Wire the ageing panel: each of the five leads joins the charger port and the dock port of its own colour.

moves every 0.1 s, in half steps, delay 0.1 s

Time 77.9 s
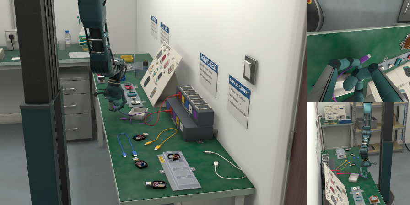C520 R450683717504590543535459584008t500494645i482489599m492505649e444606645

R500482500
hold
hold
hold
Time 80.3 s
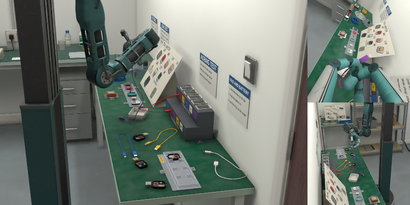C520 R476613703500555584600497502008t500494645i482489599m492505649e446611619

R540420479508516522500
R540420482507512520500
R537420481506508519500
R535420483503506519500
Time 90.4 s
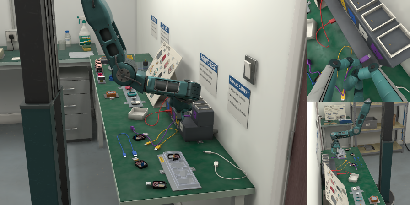C520 R529666652513583554567533434008t500494645i482489599m492505649e470606613

hold
hold
R510498502503500497500
R520498504505500493500
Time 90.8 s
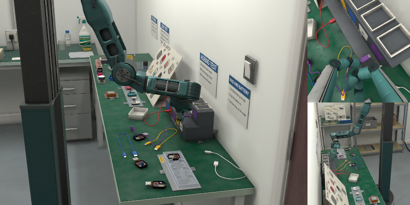C520 R529666652513583554567533434008t500494645i482489599m492505649e470606613

R520498504
R511500501
R507500502
R506500500
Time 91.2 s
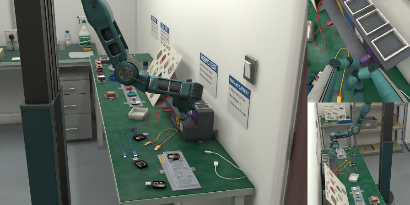C520 R532665653516581556568532434008t500494645i482489599m492505649e472605612

R507500502
R510500502
R510498502
R513498502
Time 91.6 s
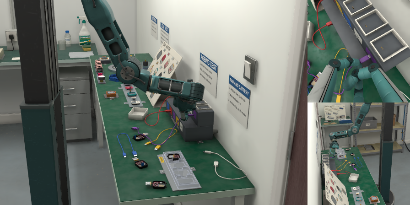C520 R533666653515581556568533434008t500494645i482489599m492505649e474604612

R515498502
R517498501
R518496503
R521496503
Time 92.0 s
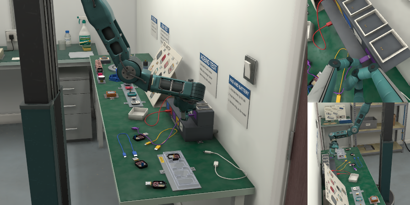C520 R534665653514582556568533435008t500494645i482489599m492505649e475604612

R525496505
R527496503
R528496505
R531496505t500503501
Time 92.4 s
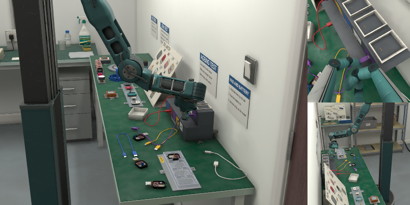C520 R534665653514582556568533435008t500493645i482489599m492505649e477603613

Rt500505499
Rt500508498
Rt500512494m513492490
Rt500515490
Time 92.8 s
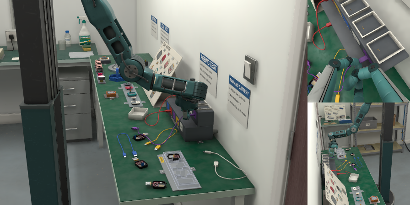C520 R535665653514582556568534435008t500492647i482489599m493504649e478602613

Rt500515491m514492490
R528498505
R531498505
R532498507
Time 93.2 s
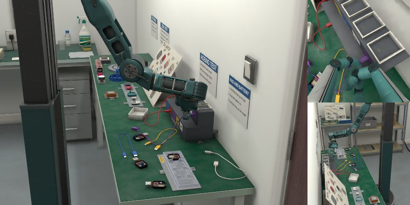C520 R535665653513582556568534435007t500493647i482489599m493504648e478602613

R535498507
R538496507
R541496507t500503498
Rt500505495m514492490
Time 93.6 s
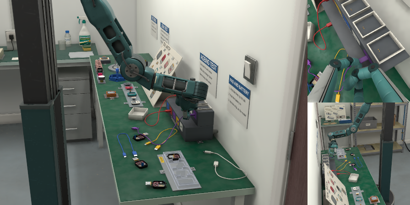C520 R535665653512582556568534435007t500493647i482489599m493504648e479602613

hold
Rt500509494m513492490
Rt500513492
Rt500516490
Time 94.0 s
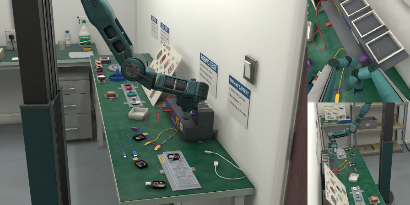C520 R535665653512582556568534435008t500491646i482489599m495503647e480601613

R531496508
R524496506
R517498504
R511498501
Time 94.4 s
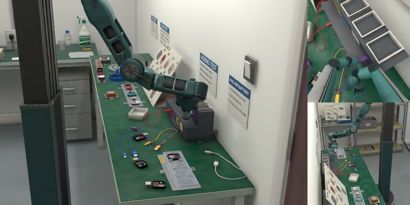C520 R535665653513582556568533435007t500492646i482489599m495503647e478602613

R506500500
R503500500
R503500500
hold
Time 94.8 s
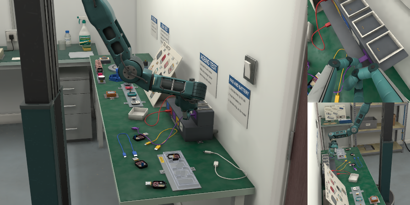C520 R535665653515581556568533434007t500492646i482489599m495503647e476603612

R503500500
hold
Rt500492500m495503501
Rt500487500m488507503
Rm487508504
Rt500488500m485509506
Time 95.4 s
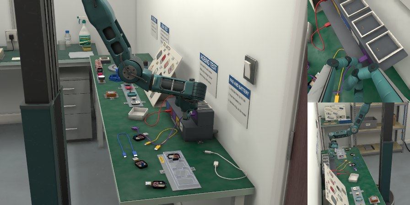C520 R535665653515581556568532434013t500487646i482489599m492505647e476603612

Rt500498500m494504503
Rt500502500m501500501
Rm505497500
hold
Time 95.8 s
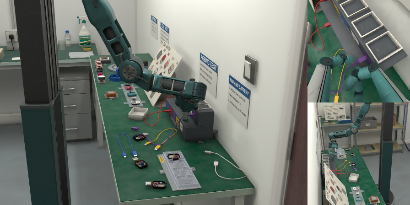C520 R536665653516581556568532434027t500479646i482489599m480512652e476603612

hold
hold
R496494493
R493486485501500502500
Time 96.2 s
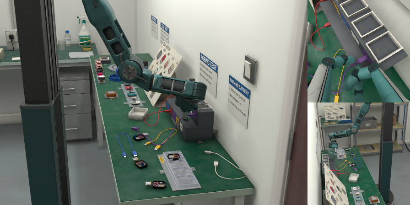C520 R535665653515581556568532434022t500481646i482489599m484509652e476603612

R487478476
R481476475
R471478482499498496500
R462482493495496488500
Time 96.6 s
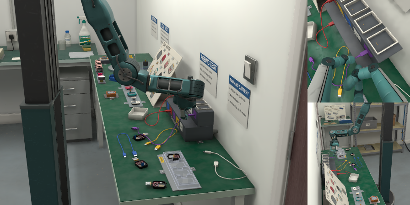C520 R532660648515581556568533434022t500481646i482489599m484509652e472605611

R450486506491490481500
R440490520489484475500
R437496525489480472500
R436502527489478472500
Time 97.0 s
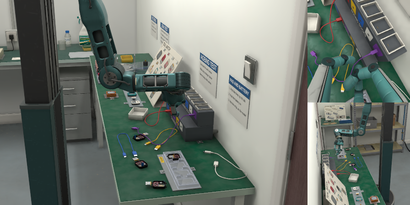C520 R521657650523582553577517439022t500481646i482489599m484509652e458609613

R439504524489474475500
R442506524490472477500
R445508522489470478500
R445510519490470479500
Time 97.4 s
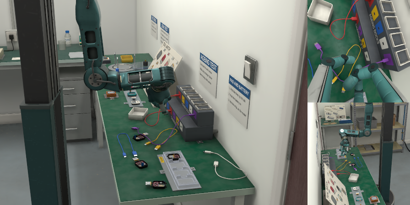C520 R508658655529581551589497455022t500481646i482489599m484509652e443611614

R446510518490468482500
R449512515490468482500
R451514514490466485500
R454518511490466488500
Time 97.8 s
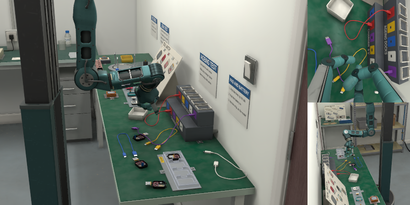C520 R496661659528581551596481478022t500481646i482489599m484509652e433611613

R458520510490466488500
R463522509491464489500
R464522507489464491500
R466524506489464491500
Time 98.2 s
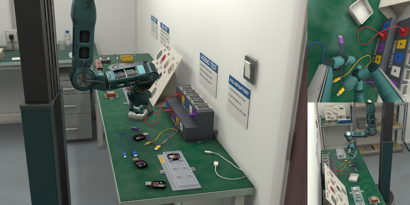C520 R488665661522583552596471505022t500481646i482489599m484509652e430611611

R470526505491466492500
R476524505491466492500
R480522504490468495500
R481522503490472495500
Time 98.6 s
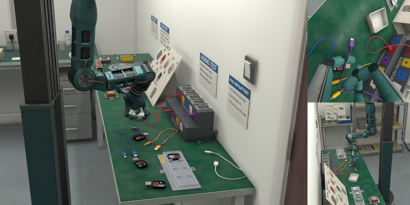C520 R481671662514585550589467532022t500481646i482489599m484509652e430611609

R484520503492474497500
R486518502493476495500
R489514502495478497500
R489514502493480498500
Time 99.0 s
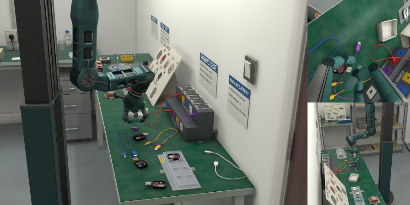C520 R477675663507588547580466550022t500481646i482489599m484509652e432611609

R493514504493482498500
R494512502496484498500
R493510501496486498500
R493510501496486498500
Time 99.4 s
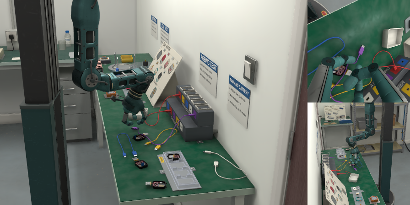C520 R476678663502590544572468561022t500481646i482489599m484509652e434611610

R496508501496488498500
R496508501496488498500
R496508501496490498500
R496506501497490500500
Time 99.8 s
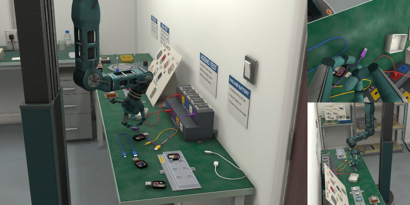C520 R474680663500591541565469569022t500481646i482489599m484509652e435611611

R496506501499490498500
R497506500499492498500
hold
hold
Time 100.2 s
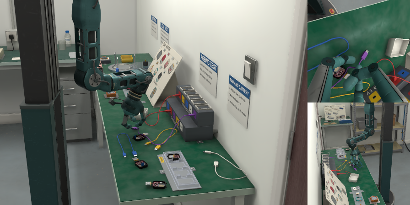C520 R473681663498592540561469573022t500481646i482489599m484509652e436611611

hold
R504504507496492498500
R507506515493486498500
R510508521492482497500
R511508522492480497500
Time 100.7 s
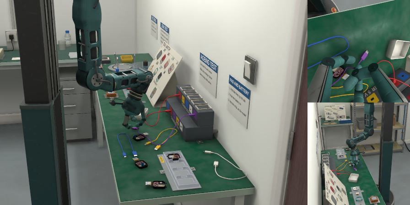C520 R474682665497593538556471577022t500481646i482489599m484509652e438611613

R511506522493482495500
R507508518493484495500
R504514510492490494500
R502518506491498492500
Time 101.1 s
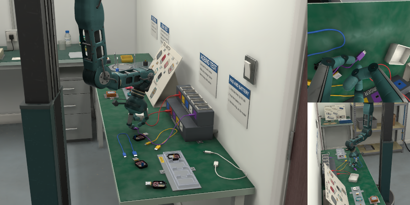C520 R476684669495595532544474586022t500481646i482489599m484509652e443611618

R500520503491500492500
R498516501492500494500
R500512500
R500508500
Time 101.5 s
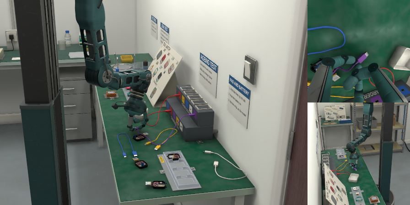C520 R476688670499597525542477588022t500481646i482489599m484509652e445611621

R500504500
hold
hold
Rt500510500m508495500
Rt500514500m517490490
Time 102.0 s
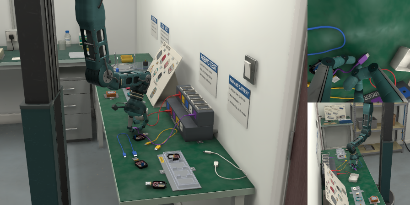C520 R476689670500597525542477588022t500481646i482489599m484509652e445611621

Rt500512500m517490490
Rt500506500m515491489
Rt500510496m516491488
Rt500515491
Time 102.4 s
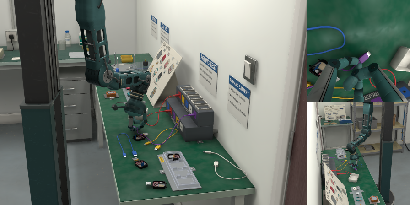C520 R476689670500597525542477588010t500490648i482489599m492505650e445611621

Rt500516490
Rt500516490
Rt500517490
Rt500517489
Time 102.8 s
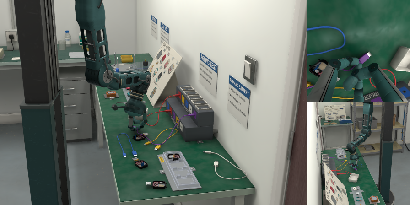C520 R476689670500597525542477588009t500492647i482489599m492505650e445611621

hold
hold
hold
hold
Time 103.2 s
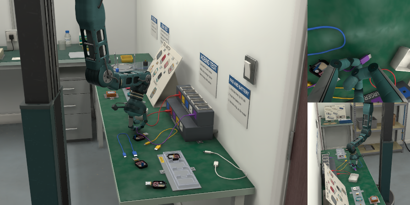C520 R476689670500597525542477588009t500495646i482489599m490506650e445611621

R500496500501500502500
R502490499503500503500
R502482499507500505500
R502474499509500508500
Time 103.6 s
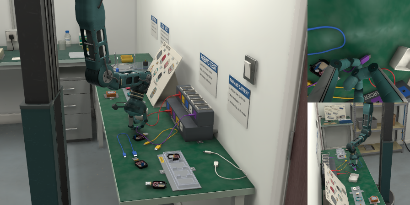C520 R476688670499597526542477588008t500495646i482489599m490506650e445611621

R500470497512500511500
R502466499514500509500
R500470500514500509500
R500482500510500505500
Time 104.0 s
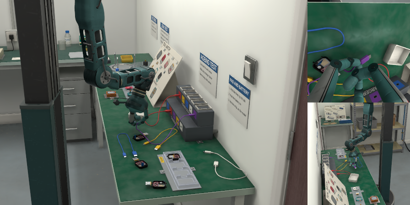C520 R476682670492594534544472586008t500495646i482489599m490506650e443611618

hold
hold
hold
R500498503500510497500
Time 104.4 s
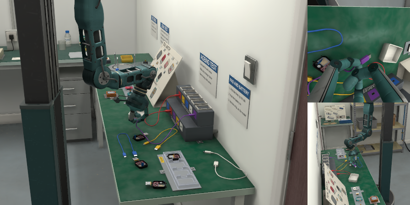C520 R476679670490592538544470584008t500495646i482489599m490506650e443611617

R497494505502520496500
R494490508502526496500
R494486508503530495500
R495486510502534493500
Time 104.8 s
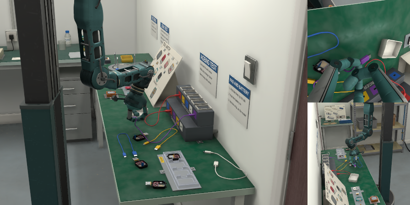C520 R476678671499592540556468576008t500495646i482489599m490506650e441611615

R498486510502536493500
R499486511503536495500
R501486510503536495500
R505486512503536495500
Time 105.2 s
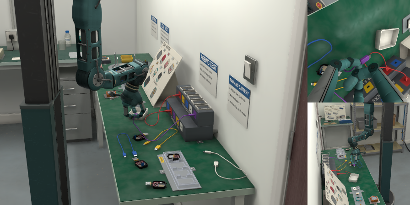C520 R476675673514591539572463559008t500495646i482489599m490506650e437611612

R506486513503536495500
R507488515502534496500
R510488515502534496500
R513488515503536495500
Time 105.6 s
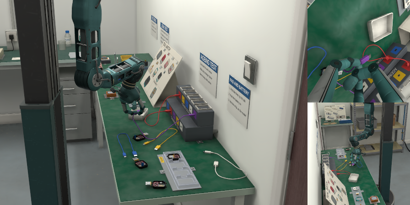C520 R478672676528590535584460537008t500495646i482489599m490506650e436611610

R515490514503536495500
R516492512502536496500
R519494515502536496500
R522498516502536496500
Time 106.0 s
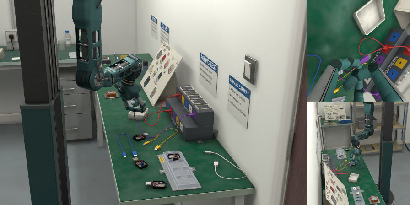C520 R481670679539588527589456513008t500495646i482489599m490506650e437611611

R524500516502536496500
R526504515502536496500
R527506516502536496500
R529510518502536496500
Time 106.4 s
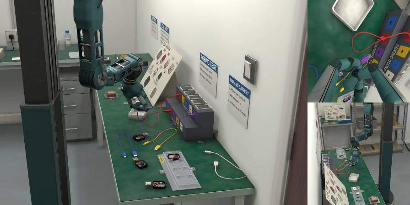C520 R487670682548586516588453488008t500495646i482489599m490506650e439611614

R530514516502536496500
R532516515502534496500
R532520515500532497500
R532522515500530497500
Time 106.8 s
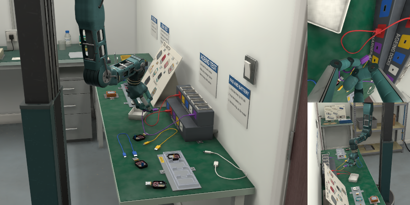C520 R494673685553585503580451465008t500495646i482489599m490506650e443611620

R530524513500528497500
R527526513500522497500
R526526512500518497500
R523522509502514499500
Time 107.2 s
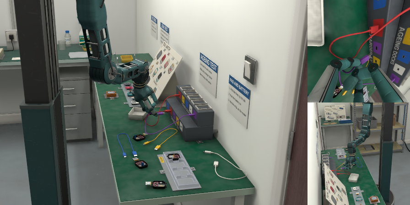C520 R500679688554584492571449451008t500495646i482489599m490506650e447610627

R519516507502510499500
R518510506500506500500
R517506504500502500500
R511500504
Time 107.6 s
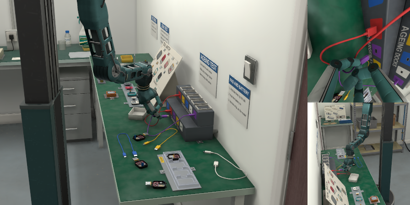C520 R505682689554583488567449446008t500495646i482489599m490506650e451609632

hold
hold
hold
hold
R511500504499498498500
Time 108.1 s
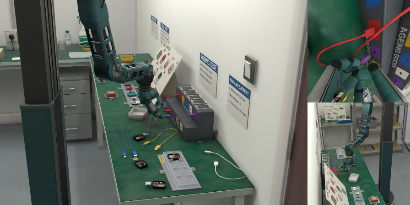C520 R506682690554583489567449446008t500495646i482489599m490506650e451609633

R522500507
R521498506499498498500
R511498504
R507500502
